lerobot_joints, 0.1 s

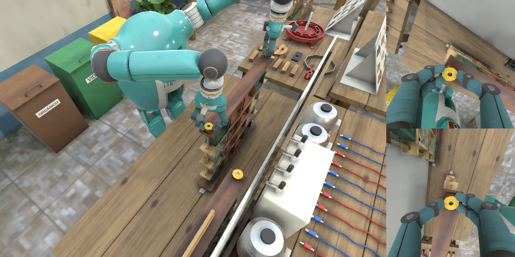R joints 122 48 -94 61 -61 99 10, 543 -174 487, 0 0 -100, -89 -45 0, 19, tips 0 -19 145, 12 17 146, -12 17 146. L joints 122 75 -90 92 -62 99 -8, 444 274 486, 0 0 -100, 64 -77 0, 19, tips 0 18 145, 12 -18 146, -12 -17 146. Torso joints 486. Base. Camera 839 -498 1049, -46 40 -80, 68 73 -3
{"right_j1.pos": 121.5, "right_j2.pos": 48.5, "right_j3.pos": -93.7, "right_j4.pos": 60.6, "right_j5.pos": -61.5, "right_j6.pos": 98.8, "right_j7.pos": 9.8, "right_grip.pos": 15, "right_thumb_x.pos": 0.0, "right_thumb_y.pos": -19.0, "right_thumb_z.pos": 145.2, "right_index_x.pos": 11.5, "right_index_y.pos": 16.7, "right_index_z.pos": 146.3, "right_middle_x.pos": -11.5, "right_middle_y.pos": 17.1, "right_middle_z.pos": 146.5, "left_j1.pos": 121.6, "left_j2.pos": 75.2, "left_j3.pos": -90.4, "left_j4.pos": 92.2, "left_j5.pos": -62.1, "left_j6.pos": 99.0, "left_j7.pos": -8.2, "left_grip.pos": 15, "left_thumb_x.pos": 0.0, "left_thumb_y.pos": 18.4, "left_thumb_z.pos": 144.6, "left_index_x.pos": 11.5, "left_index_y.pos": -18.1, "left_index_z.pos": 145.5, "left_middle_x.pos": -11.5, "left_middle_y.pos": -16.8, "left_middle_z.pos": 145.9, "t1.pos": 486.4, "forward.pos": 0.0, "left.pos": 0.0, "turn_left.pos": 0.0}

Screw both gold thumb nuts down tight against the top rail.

{"right_j1.pos": 122.6, "right_j2.pos": 48.1, "right_j3.pos": -96.4, "right_j4.pos": 60.2, "right_j5.pos": -59.5, "right_j6.pos": 97.8, "right_j7.pos": 36.7, "right_grip.pos": 3, "right_thumb_x.pos": 0.0, "right_thumb_y.pos": -5.3, "right_thumb_z.pos": 140.5, "right_index_x.pos": 11.5, "right_index_y.pos": 6.7, "right_index_z.pos": 142.8, "right_middle_x.pos": -11.5, "right_middle_y.pos": 5.6, "right_middle_z.pos": 142.9, "left_j1.pos": 118.4, "left_j2.pos": 75.1, "left_j3.pos": -85.9, "left_j4.pos": 92.2, "left_j5.pos": -63.6, "left_j6.pos": 100.7, "left_j7.pos": -35.5, "left_grip.pos": 3, "left_thumb_x.pos": 0.0, "left_thumb_y.pos": -1.1, "left_thumb_z.pos": 136.1, "left_index_x.pos": 11.5, "left_index_y.pos": -4.4, "left_index_z.pos": 140.7, "left_middle_x.pos": -11.5, "left_middle_y.pos": -1.4, "left_middle_z.pos": 140.0, "t1.pos": 486.6, "forward.pos": 0.1, "left.pos": -0.2, "turn_left.pos": 0.0}
